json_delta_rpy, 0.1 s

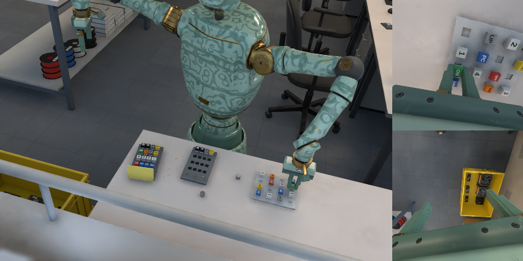R 443 -438 1054, 0 0 -100, 76 65 0, 110. L 285 544 775, -1 0 -100, 40 -92 -1, 17. Base. Camera 1284 802 1817, -61 -45 -65, -64 77 7

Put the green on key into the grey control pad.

{"left": {"position": {"x": 1.2, "y": -1.8, "z": 9.5}, "rotation": {"roll": 0.1, "pitch": 0.0, "yaw": 1.0}, "grip": 0.00}}
